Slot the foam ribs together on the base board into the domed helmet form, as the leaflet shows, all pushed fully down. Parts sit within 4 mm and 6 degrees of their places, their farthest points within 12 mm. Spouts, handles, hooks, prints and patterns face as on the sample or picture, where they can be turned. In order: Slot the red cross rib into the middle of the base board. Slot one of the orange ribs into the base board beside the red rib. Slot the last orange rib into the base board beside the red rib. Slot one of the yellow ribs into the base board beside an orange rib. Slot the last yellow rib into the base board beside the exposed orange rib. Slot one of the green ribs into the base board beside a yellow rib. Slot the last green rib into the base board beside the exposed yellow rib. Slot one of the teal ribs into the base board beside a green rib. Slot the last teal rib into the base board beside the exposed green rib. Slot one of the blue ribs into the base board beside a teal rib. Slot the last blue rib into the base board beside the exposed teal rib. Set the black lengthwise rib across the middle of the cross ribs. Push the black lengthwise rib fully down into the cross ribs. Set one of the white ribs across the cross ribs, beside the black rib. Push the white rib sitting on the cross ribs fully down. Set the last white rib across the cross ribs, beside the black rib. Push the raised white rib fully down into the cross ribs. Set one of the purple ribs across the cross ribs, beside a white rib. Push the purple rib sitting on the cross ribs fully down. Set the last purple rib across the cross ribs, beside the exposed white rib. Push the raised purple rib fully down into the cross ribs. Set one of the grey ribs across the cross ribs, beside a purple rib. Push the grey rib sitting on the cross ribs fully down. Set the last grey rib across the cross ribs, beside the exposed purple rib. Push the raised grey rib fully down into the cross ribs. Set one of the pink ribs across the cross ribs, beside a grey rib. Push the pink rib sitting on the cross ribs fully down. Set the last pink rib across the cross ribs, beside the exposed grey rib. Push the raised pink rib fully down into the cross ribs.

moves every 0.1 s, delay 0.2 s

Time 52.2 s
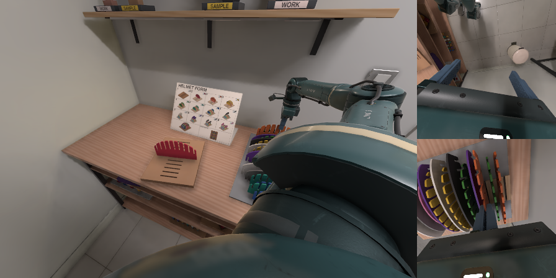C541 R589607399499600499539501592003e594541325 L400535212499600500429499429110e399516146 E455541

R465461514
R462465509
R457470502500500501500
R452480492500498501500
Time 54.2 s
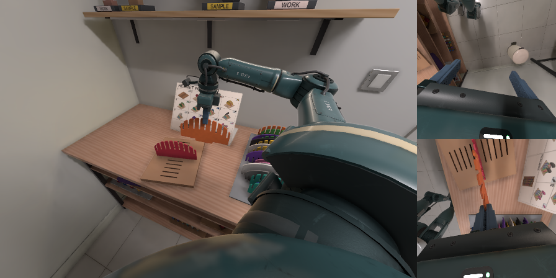C541 R488583366491600501516500599003e565542344 L400535212499600500429499429110e399516146 E455541

R457529502
R462535510
R466539513
R472537514501500500500
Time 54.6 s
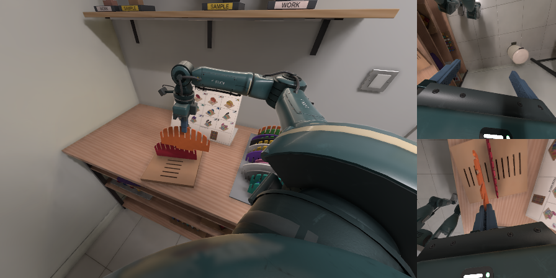C541 R471592364490600500514502599003e549545349 L400535212499600500429499429110e399516146 E455541

R478533511
R487526507
R495520504
R499512502
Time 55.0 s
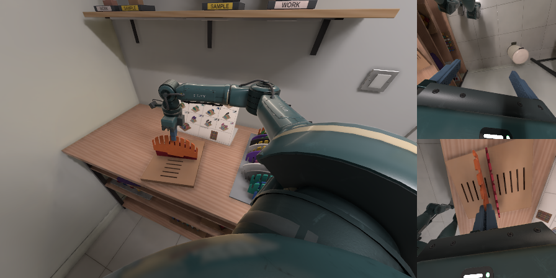C541 R459608369490600500514501599003e538550349 L400535212499600500429499429110e399516145 E455541

R500506501
R500503500
hold
hold
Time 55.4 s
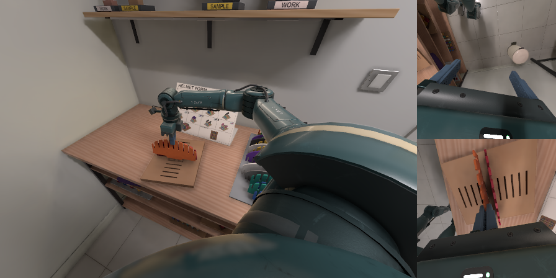C541 R459611369490599500514501599003e537552349 L400535212499600500429500429110e399516145 E455541

hold
R499504500
R499508499500499499500
R499509499
R499507500
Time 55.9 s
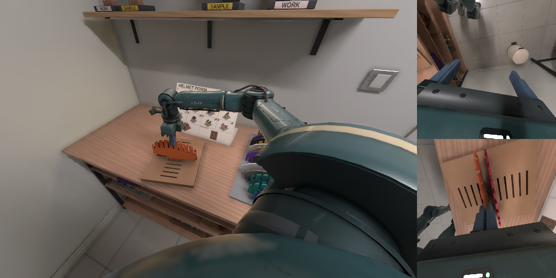C541 R459613369490600500514501599003e537552349 L400535212499600500429500429110e399516146 E455541

R500506500500500499500
R500506500500500497500
R497508500499500494500
R494509501499500493500
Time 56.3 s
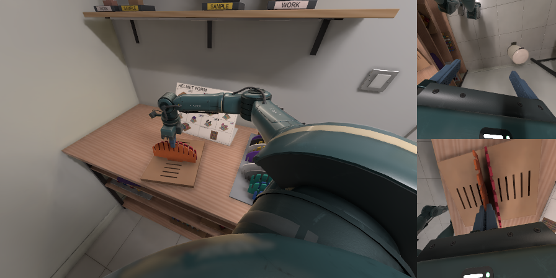C541 R458615369492600500513501599003e535553349 L400535212499600500429499429110e399516146 E455541

R495511500499500495500
R498512500
hold
hold
